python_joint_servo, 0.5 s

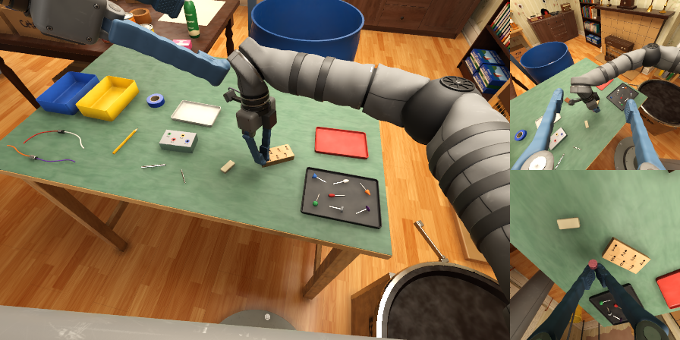R joints 83 6 -91 75 -130 118 -31, 518 17 65, -15 -12 -98, 86 -51 -7, 1. L joints 79 52 -31 139 -123 101 -9, 418 109 427, 56 -61 -56, -81 -55 -22, 124. Camera 94 5 578, 60 4 -80, 7 -100 0
right.servo_j([1.456, 0.112, -1.590, 1.302, -2.268, 2.062, -0.539])
right.gripper.move(0.001)
left.servo_j([1.373, 0.902, -0.546, 2.425, -2.142, 1.761, -0.156])
left.gripper.move(0.124)

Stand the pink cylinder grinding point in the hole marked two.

right.servo_j([1.186, 0.457, -1.243, 1.630, -2.282, 1.584, -0.550])
right.gripper.move(0.000)
left.servo_j([1.375, 0.901, -0.548, 2.425, -2.143, 1.763, -0.156])
